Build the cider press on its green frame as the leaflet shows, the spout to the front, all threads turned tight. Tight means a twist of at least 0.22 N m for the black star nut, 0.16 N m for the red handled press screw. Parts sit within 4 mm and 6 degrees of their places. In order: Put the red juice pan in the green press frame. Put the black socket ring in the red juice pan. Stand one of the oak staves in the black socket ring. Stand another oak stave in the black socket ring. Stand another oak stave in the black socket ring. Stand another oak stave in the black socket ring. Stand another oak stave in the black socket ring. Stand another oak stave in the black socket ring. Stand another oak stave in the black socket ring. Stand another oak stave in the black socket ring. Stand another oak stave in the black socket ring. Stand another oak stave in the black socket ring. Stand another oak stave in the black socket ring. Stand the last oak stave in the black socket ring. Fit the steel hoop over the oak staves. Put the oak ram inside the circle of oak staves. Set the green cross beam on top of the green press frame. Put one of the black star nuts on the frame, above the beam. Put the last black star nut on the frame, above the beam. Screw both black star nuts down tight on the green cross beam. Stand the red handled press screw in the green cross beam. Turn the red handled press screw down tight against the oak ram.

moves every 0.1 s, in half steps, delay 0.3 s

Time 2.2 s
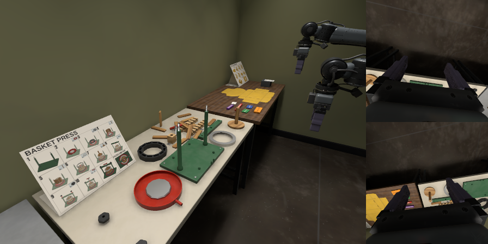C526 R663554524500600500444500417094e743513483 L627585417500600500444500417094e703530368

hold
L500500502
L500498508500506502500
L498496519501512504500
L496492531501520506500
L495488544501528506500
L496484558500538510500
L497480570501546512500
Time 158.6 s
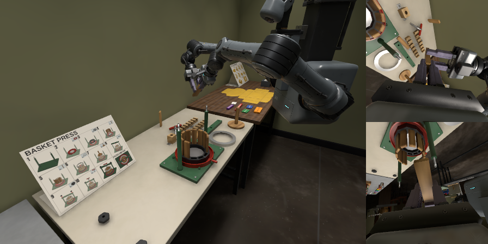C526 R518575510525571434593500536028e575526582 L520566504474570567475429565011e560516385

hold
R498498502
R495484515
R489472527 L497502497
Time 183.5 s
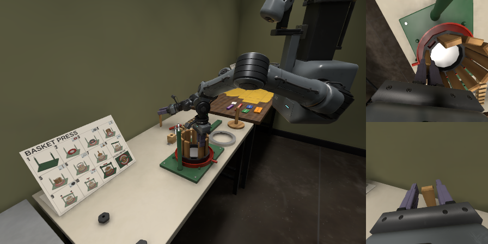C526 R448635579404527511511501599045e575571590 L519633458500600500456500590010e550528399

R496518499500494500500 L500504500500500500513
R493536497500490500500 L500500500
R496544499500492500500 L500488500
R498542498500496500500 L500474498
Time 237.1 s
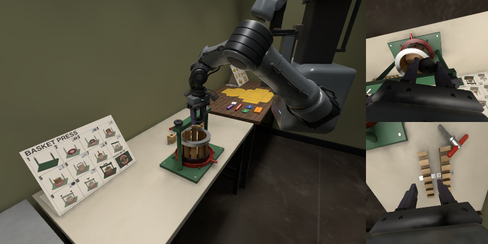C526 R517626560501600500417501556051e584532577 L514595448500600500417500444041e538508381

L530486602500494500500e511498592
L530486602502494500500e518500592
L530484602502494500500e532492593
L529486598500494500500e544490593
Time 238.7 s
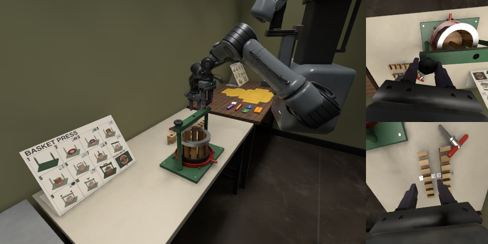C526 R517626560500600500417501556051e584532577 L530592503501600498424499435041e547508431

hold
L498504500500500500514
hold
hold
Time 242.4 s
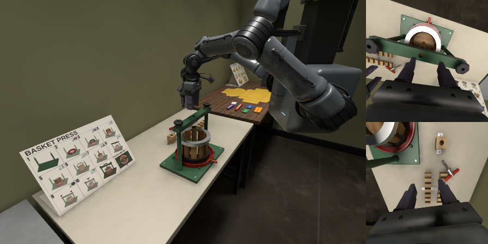C526 R504610535500600500408500540056e568524568 L509584470501600500450500413056e551505407

R555448433500496498500e526452480 L454498438498468500500
R560460428500496500500e526456480 L456500440500468500500
R562470425500496500500e521468483 L468512454500476500500
R562478425500496498500 L479520468500484500500
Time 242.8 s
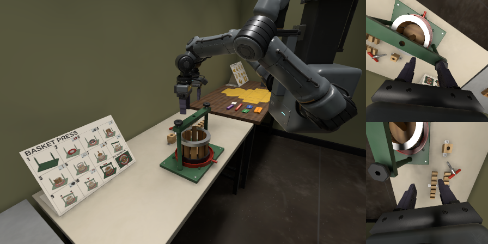C526 R514591523500600500407500537056e575510564 L498583454500600500476500403056e550505399

R551496440 L489514486
R536508458500498500500
R518510478
L500500500
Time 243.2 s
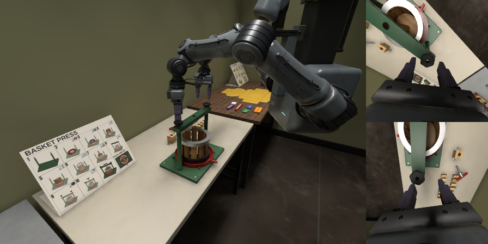C526 R527585507500600500406500534056e580503560 L491586445501600500492500400056e547508395

hold
L500500500500498500500
hold
hold
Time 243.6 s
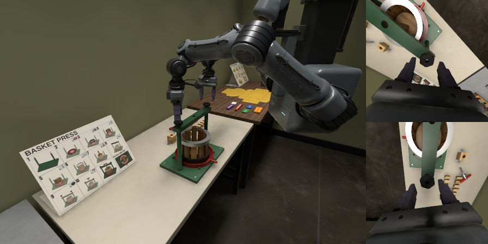C526 R531586503500600501406499534056e579503559 L491586445500600500492500400056e547508394

hold
hold
hold
R498500500
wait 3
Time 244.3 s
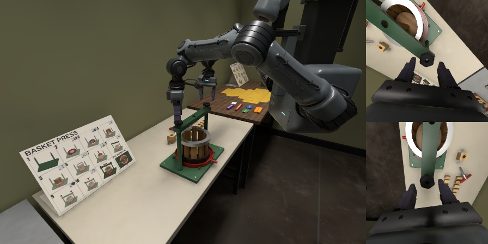C526 R530586503500600500406500534056e579503559 L491586445500600500493500400056e547508394

R500518500 L500518500
R500536500 L500534500
R500542502500500498500 L500540500498500502500
R500538502500494498500 L498536500498498502500
R500524500498460500500e498502498 L498524500
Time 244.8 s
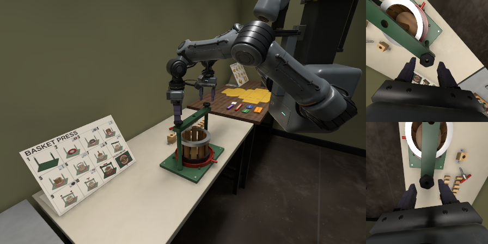C526 R530588503500600500406500533056e578503560 L491588445500600500493500400056e547509394

R500508500498426500500
R500500500500412500500
R500498500500410500500
R500498500500408500500e509484492
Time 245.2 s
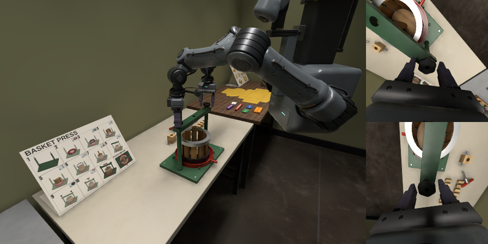C526 R530595503501600500402501521056e576506560 L491595445499600499494499400056e544512393

R500500500500414500500
R500500500500448500500
R500500500500482500500
hold
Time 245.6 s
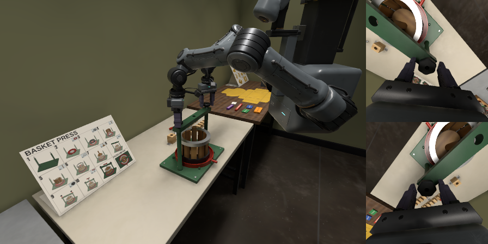C526 R530595503501600500411501454056e577504559 L491595445499600499494499400056e544512393

R500500500500500500474 L500500500500500500474
hold
hold
hold
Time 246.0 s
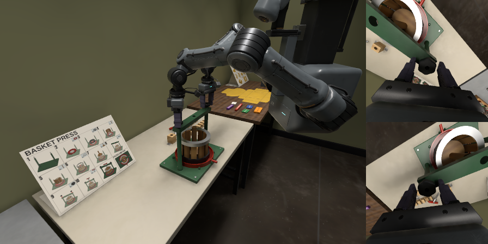C526 R530595503501600500424501435056e577503558 L491595445499600499494499400056e544512393

hold
hold
hold
hold
hold
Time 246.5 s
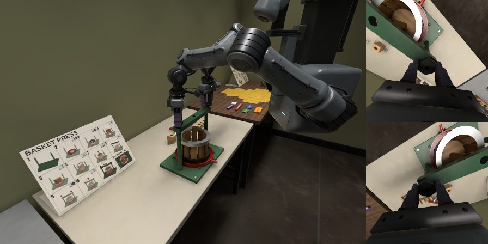C526 R530595503501600500424501435042e577503558 L491595445499600499494499400042e544512393

hold
R500500500500544500500 L500500500500546500500
R500502500500586500500 L500500500500590500500e516478507
R500502500500600500500 L500500500500604500500
R500502500500602500500e495510507 L500500500500606500500
R500502500500602500500 L500500500500606500500e507490505
R500502500500602500500 L500500500500606500500e498502500
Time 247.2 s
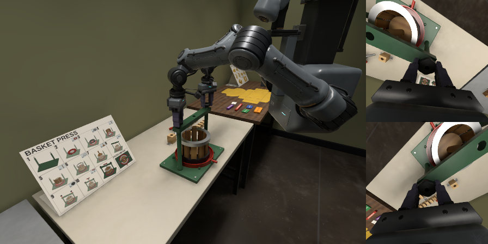C526 R530595503501600500412501453041e576504559 L491595445499600500470500405041e546510393

R498502500500602500500 L500500500500606500500e498502500
R498502500500602500500 L500500500500606500500e500498502
R498502500500602500500 L500500500500606500500e500498502
R498502500500602500500 L500500500500606500500e498502502
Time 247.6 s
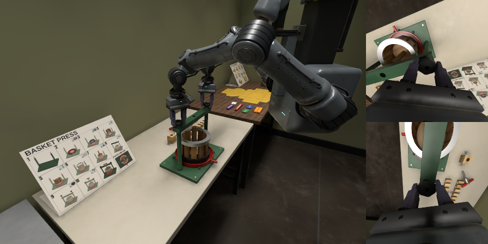C526 R530595503500600500404501528041e575507561 L491595445499600500411499455041e547508394

R498502500500602500500e497508503 L500500500500608500500e498502502
R498502500500602500500e503494497 L500500500500608500500e500500502
R498502500500602500500 L500500500498606500500e501500504
R498502500500600500500 L500500500498606500500e498502502
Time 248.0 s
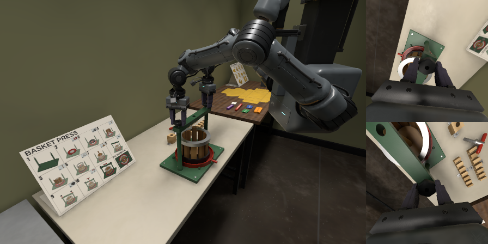C526 R530595503500600500460500592041e574509562 L491595445500600501410499543041e547508394

R498502500500600500500 L500500500500606500500e498502502
R498502500500602500500e503492497 L500500500500606500500e501498504
R498502500500602500500e505488495 L500500500498606500500e501498504
R498502500500602500500 L500500500500606500500e498500502
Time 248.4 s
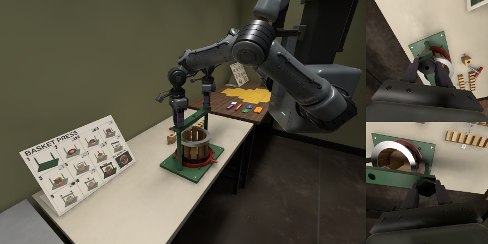C526 R530595503500600500535500594041e574509562 L491595445500600501469499595041e547508394

R498502502500602500500 L500500500500608500500e500500502
R498502502500602500500e502500500 L500500500500606500500e501500504
R498502502500602500500e505490495 L500500500500606500500e501500504
R498502502500602500500 L500500500500606500500e500500500
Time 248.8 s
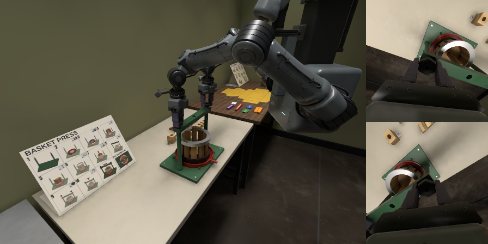C526 R530595503500600500586500551041e574509562 L491595445500600500538499592041e547508395

R498502502500602500500 L500500500500606500500e500500500
R498502502500602500500e500500500 L500500500500606500500e500498500
R500502502500602500500e505492497 L500500500500608500500e502498502
R500502502500602500500 L500500500500606500500
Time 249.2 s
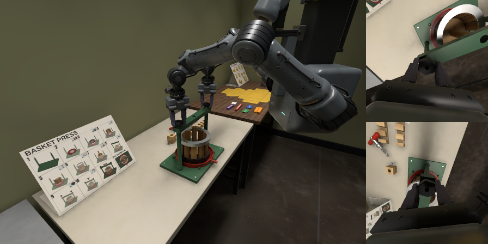C526 R530596503500600500594500467041e574509561 L491595445501600500597499526041e547508395

R500502502500602500500e495508505 L500500500500606500500
R500502502500594500500 L500500500500600500500
R500502502500558500500 L500500500500562500500
R500502500500520500500
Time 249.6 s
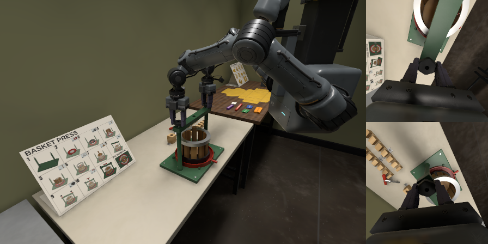C526 R530596503500600501553500415041e574509561 L491595445500600500590499457041e548507396

hold
R500502500500500500500 L500500500500500500500
R500502500500500500510 L500500500500500500510
hold
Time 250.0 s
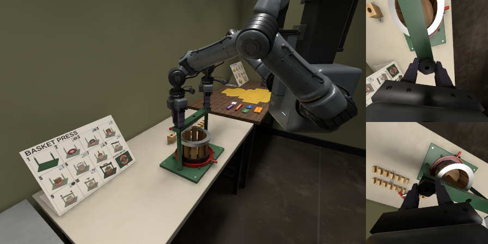C526 R530596503500600500501500400041e573510562 L491595445500600499552499415041e551504398

hold
hold
hold
hold
R500500500500492500500 L500500500500494500500
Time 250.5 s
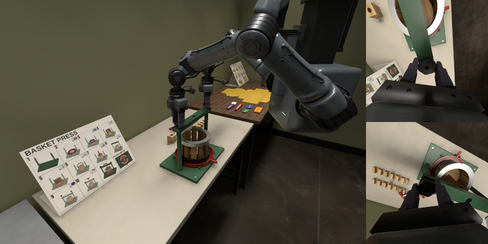C526 R530596503500600500500500400042e573510562 L491595445500600499552499415050e551504398

R500498500500454500500 L500500500500456500500
R500498500500416500500e509486496 L500500500500414500500
R500500500500398500500 L500500500500398500500
R500500500500394500500e509486494 L500500500500396500500
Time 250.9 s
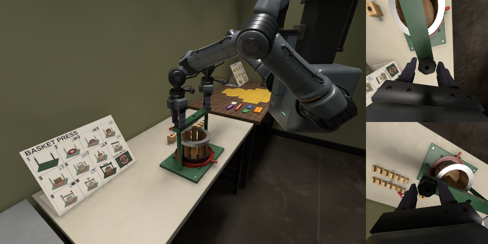C526 R530596503500600500507500400051e573510562 L491595445500600499557499418051e551504398

R500500500500394500500 L500502500500394500500
R500500500500394500500e509488494 L500500500500394500500
R500500500500394500500 L500500500498396500500
R500500500500396500500e509486494 L500500500498396500500e491514494
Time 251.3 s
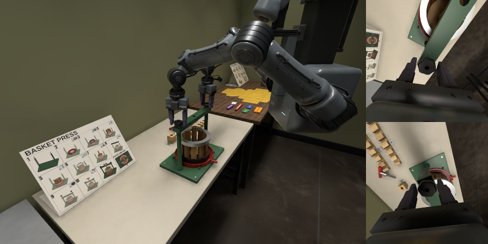C526 R530596503500600500575500433051e574508561 L491595445501600500598499481051e547508395

R500500500500396500500 L500500500500394500500e492510493
R500500500500394500500 L500500500500394500500e499502496
R500500500500394500500 L500502500500394500500e502496500
R500500500500394500500e501502504 L500500502500396500500e500500498
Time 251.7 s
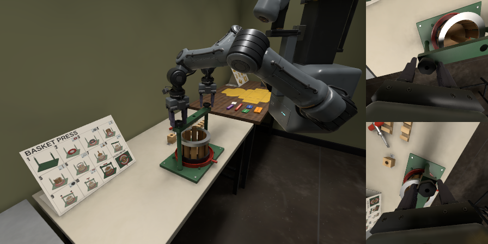C526 R530596503500600500600500507051e576505559 L491595445501600500582500558051e544513393

R500500500500394500500 L500500502500394500500e500500498
R500500500500394500500 L500500500500394500500e500502498
R500498500500394500500e504498499 L500500500500394500500e500500498
R500500500500394500500e496512509 L500500500500394500500e500500498
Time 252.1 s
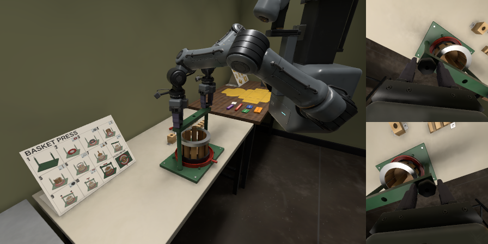C526 R530596503500600500564500577051e577503558 L491595445501600501515499599051e543513392

R500500500498394500500 L500500500500396500500e500498500
R500500500500394500500 L500500500500396500500e500498500
R500500500500396500500e496504501 L500500500500394500500e500500500
R500500500500396500500 L500500500500394500500e498502500
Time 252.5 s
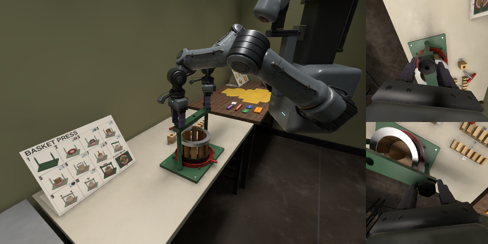C526 R530596503500600500488500599051e577503558 L491595445500600501439499579051e543513392

R500500500500394500500 L500500500500394500500e500500500
R500500500500394500500e503496497 L500500500500394500500e502496502
R500502500500394500500e495510507 L500500500500394500500e500500502
R500500500500394500500 L500500500500394500500e500500502
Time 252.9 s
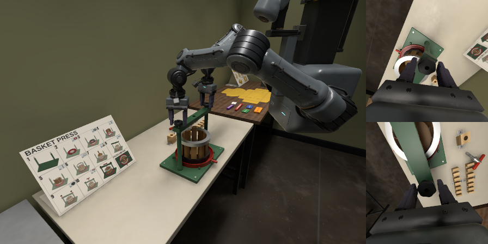C526 R530596503500600500421500561051e577503558 L491595445500600501401500511051e543513391

R500500500500394500500 L500500500500394500500e498502500
R500500500500402500500e497504503 L500500500500402500500e498500500
R500500500500440500500 L500500500500440500500
R500500500500480500500 L500500500500480500500
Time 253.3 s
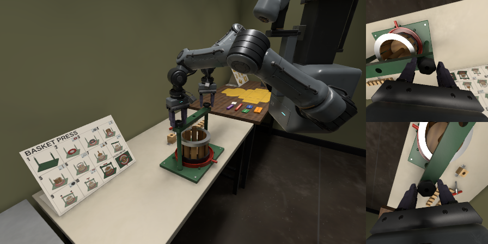C526 R530596503500600500401500484051e577503558 L491596445499600500424499436051e544513392

R500500500
R500500500500500500478 L500500498500500500478
hold
L500500500
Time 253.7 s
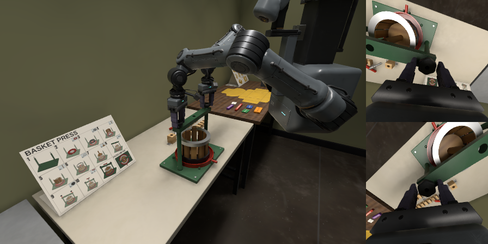C526 R530596503500600500414500449051e577504558 L491595445499600500452500412051e543514392

hold
hold
hold
R500500500500508500500 L500500500500508500500
R500500500500544500500 L500500500500544500500
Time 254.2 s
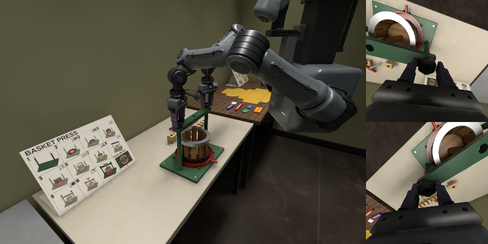C526 R530596503500600500414500449042e577504558 L491595445499600500452500412043e543514392

R500500498500584500500 L500500500500582500500e514480509
R500500498500604500500 L500500500500598500500
R498500498500606500500 L500500500500600500500
R498500498500606500500 L500500500500602500500
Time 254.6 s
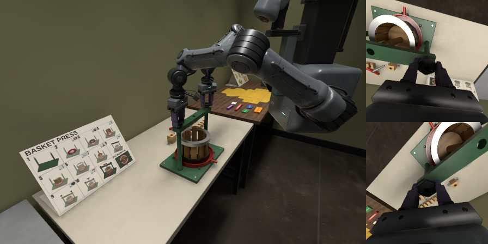C526 R530596503500600500410500456041e576504559 L491595445499600500446500416042e544513392

R498500498500606500500e493512508 L500500500500602500500
R498500498500606500500 L500500500500602500500e501496504
R498500498500608500500 L500500500500602500500e494506499
R498500498500608500500e500500502 L500500500500602500500e496504501
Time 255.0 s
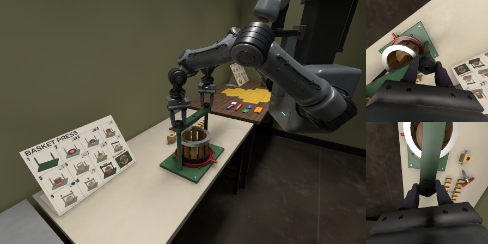C526 R530596503500600500408500540041e574508561 L491595445499600501401500483041e547508394

R498500498500606500500e505492497 L500500500500602500500e500500502
R498500498500606500500 L500500500500602500500e500500502
R496500499500606500500 L500500500500602500500e499500504
R496500501500606500500e500498500 L500500500500602500500e500500502
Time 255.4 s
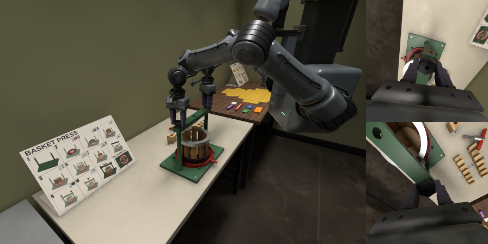C526 R530596503500600500466500594041e574509562 L491595445500600501418500557041e547508394

R496500501500608500500e505490497 L500500500500602500500e498502502
R496500501500608500500 L500500500500602500500e498502500
R496500501500606500500 L500500500500602500500e500500502
R498500500500606502500e500498500 L500500500500600500500e500500502
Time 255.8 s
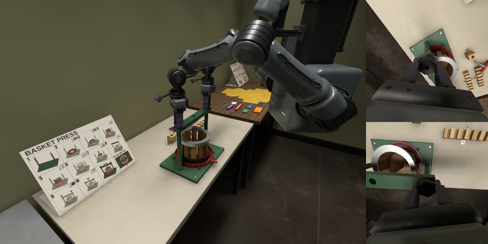C526 R530596503500600500544500590041e574509562 L491596445500600501482499598041e547508394

R498500500500608502500e505490495 L500500500500602500500e500498502
R498500500500606500500 L500500500500602500500e502498502
R498500500500606500500 L500500500500602500500e502498502
R498500500500606500500e497504503 L500500500500602500500e500500498
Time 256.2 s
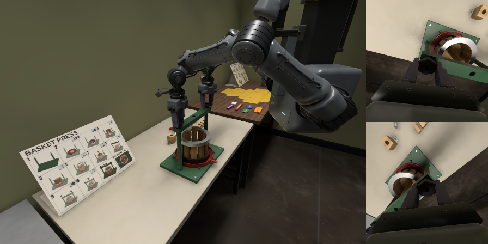C526 R530596503500600500595500530041e574509562 L491596445501600500555499583041e547508395

R498500500500606500500e503492495 L500500500500602500500e498502498
R498500500500606500500e503494495 L500500500500602500500e500500498
R498500500500606500500 L500500500500602500500e502500500
R500500500500608500500 L500500500500602500500
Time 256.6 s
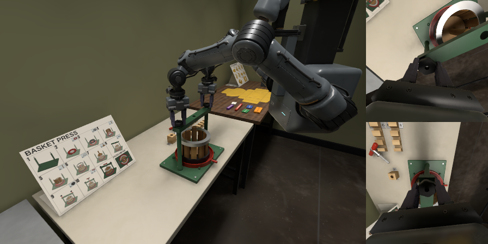C526 R530596503500600500587500452041e573510562 L491596445501600500598500520041e547508395

R500500500500600500500e495510505 L500500500500602500500
R500500500500562500500 L500500500500602500500
L500500500500594500500
L500500500500558500500
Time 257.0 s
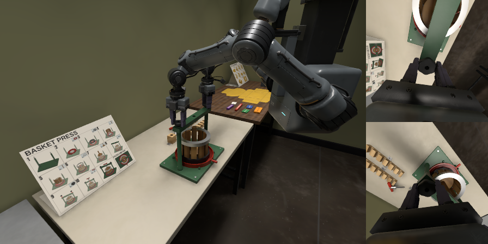C526 R530596503500600500525500403041e573510562 L491596445500600499584500446041e548507396

L500500500500520500500
hold
hold
R500500500500500500510 L500500500500500500510
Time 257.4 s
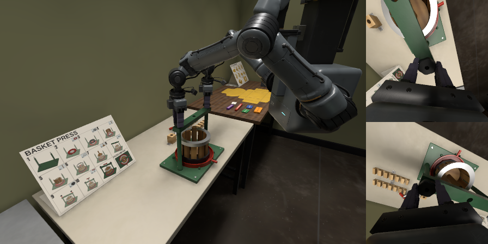C526 R530596503500600500498500400041e573511562 L491596445500600499535500407041e551503398

hold
hold
hold
hold
hold
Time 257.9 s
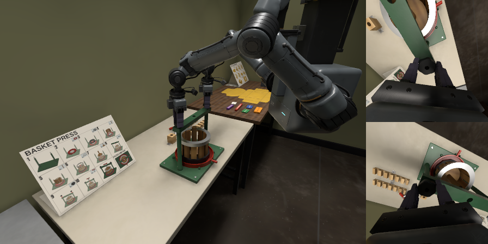C526 R530596503500600500498500400051e573511562 L491596445500600499534500406041e551503398

R500500500500476500500 L500500500500476500500
R500500500500434500500 L500500500500432500500
R500500500500404500500e507488494 L500500500500404500500
R500500500500394500500 L500500500500396500500
